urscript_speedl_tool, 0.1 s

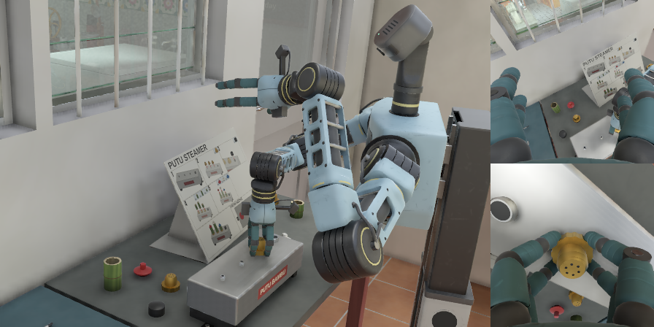R 84 711 1368, 0 100 0, 9 0 -100, 24, tips 20 -19 129, 19 21 131, -19 21 130, -19 -22 131. L 25 291 1227, -57 33 75, 82 20 53, 112, tips 19 66 131, 19 -66 131, -19 -66 131, -19 66 131. Base. Camera 826, 2 33 94, 100 -7 0

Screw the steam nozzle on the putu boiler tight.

speedl(in_tool([0.000, 0.000, 0.000, 0.00, -0.03, 0.02]), a=5) # right
rq_move(234) # right
set_thumb([0.000, 0.000, 0.000]) # right
set_index([0.000, 0.000, 0.000]) # right
set_middle([0.000, 0.000, 0.000]) # right
set_ring([0.000, 0.001, 0.009]) # right
speedl(in_tool([0.000, 0.000, 0.000, 0.00, 0.00, 0.00]), a=5) # left
rq_move(0) # left
set_thumb([0.000, 0.000, 0.000]) # left
set_index([0.000, 0.000, 0.000]) # left
set_middle([0.000, 0.000, 0.000]) # left
set_ring([0.000, 0.000, 0.000]) # left
set_base([0.000, 0.000, 0.00])
